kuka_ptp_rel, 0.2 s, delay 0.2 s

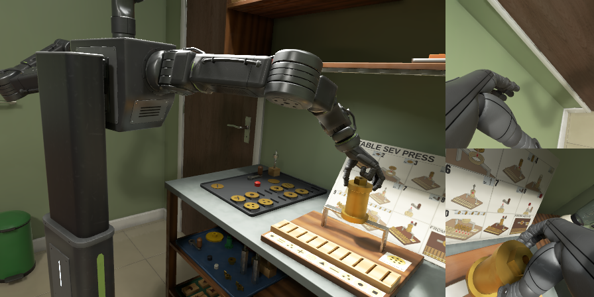R joints 76 97 -96 102 48 -63 86, 391 -605 1028, 0 0 -100, 42 -91 0, 58, tips 12 3 104, 20 74 105, 5 74 105, -8 35 48, -18 34 43. L joints 116 130 -84 117 76 -64 10, 294 607 1242, 31 14 -94, -85 -40 -34, 81, tips 13 10 103, 18 -89 104, 3 -90 105, -11 -90 102, -24 -88 86. Torso joints 843. Base. Camera -475 -767 1304, 78 58 -24, 61 -79 6

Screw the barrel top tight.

R: PTP_REL {A1 -0.10, A2 0.59, A3 -0.06, A4 0.11, A5 0.19, A6 1.96, A7 -2.34}
R: GRIP(57.1)
R: SET_thumb({thumb_x -1.8, thumb_y -13.6, thumb_z 0.4})
R: SET_index({index_x 0.5, index_y 6.1, index_z 0.0})
R: SET_middle({middle_x 0.0, middle_y 6.2, middle_z 0.5})
R: SET_ring({ring_x 0.1, ring_y -0.8, ring_z 1.0})
R: SET_little({little_x -0.2, little_y -1.2, little_z -0.1})
